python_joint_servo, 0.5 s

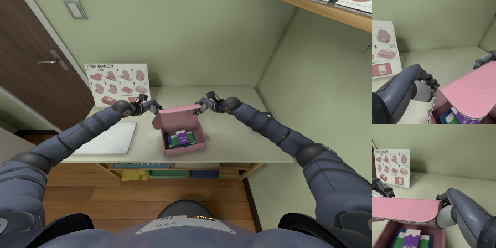R joints 49 37 -60 95 54 -42 61, 600 -49 950, -4 65 -76, 100 5 -1, 4, tips 14 39 122, 21 57 124, 4 59 124, -12 62 120, -27 58 110. L joints 46 47 -58 98 59 -39 58, 593 125 944, 0 -64 -77, -100 -1 1, 0, tips 14 -41 124, 21 -54 127, 4 -55 125, -12 -54 122, -28 -57 109. Torso joints 744. Base. Head 0 52. Camera 125 -1 1449, 62 0 -79, 0 -100 0
right.servo_j([0.856, 0.649, -1.044, 1.658, 0.946, -0.740, 1.067])
right.gripper.move(0.004)
right.move_thumb(0.014, 0.039, 0.122)
right.move_index(0.021, 0.057, 0.124)
right.move_middle(0.004, 0.059, 0.124)
right.move_ring(-0.012, 0.062, 0.120)
right.move_little(-0.027, 0.058, 0.110)
left.servo_j([0.802, 0.825, -1.007, 1.713, 1.034, -0.686, 1.014])
left.gripper.move(0.000)
left.move_thumb(0.014, -0.041, 0.124)
left.move_index(0.021, -0.054, 0.127)
left.move_middle(0.004, -0.055, 0.125)
left.move_ring(-0.012, -0.054, 0.122)
left.move_little(-0.028, -0.057, 0.109)
torso.move(0.744)
base.move(0.000, 0.000, 0.000)
head.move(-0.001, 0.907)

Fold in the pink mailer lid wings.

right.servo_j([0.907, 0.665, -1.092, 1.658, 0.992, -0.787, 0.999])
right.gripper.move(0.025)
right.move_thumb(0.014, 0.026, 0.124)
right.move_index(0.021, 0.067, 0.125)
right.move_middle(0.004, 0.070, 0.125)
right.move_ring(-0.012, 0.072, 0.121)
right.move_little(-0.028, 0.071, 0.110)
left.servo_j([0.843, 0.842, -1.029, 1.726, 1.060, -0.745, 0.948])
left.gripper.move(0.033)
left.move_thumb(0.016, -0.020, 0.125)
left.move_index(0.021, -0.069, 0.126)
left.move_middle(0.004, -0.069, 0.125)
left.move_ring(-0.012, -0.070, 0.122)
left.move_little(-0.028, -0.072, 0.109)
torso.move(0.745)
head.move(-0.003, 0.907)
